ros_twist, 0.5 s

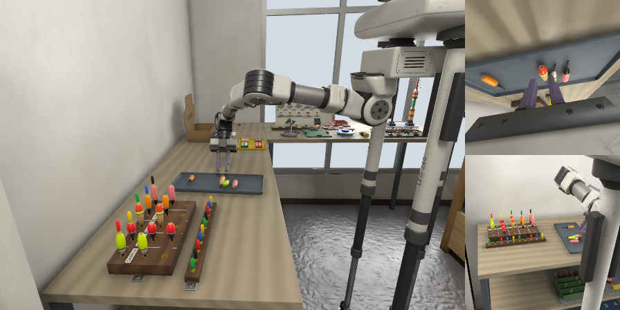R 726 -151 55, 6 55 -83, -100 8 -2, 23. Base. Camera 657 866 457, 2 -95 -32, -100 -2 -2

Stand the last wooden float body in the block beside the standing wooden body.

twist: {linear: {x: 0.002, y: 0.002, z: -0.008}, angular: {x: 0.01, y: 0.03, z: -0.03}}
gripper: {position: 0.023}
cmd_vel: {linear: {x: 0.000, y: 0.000}, angular: {z: 0.000}}
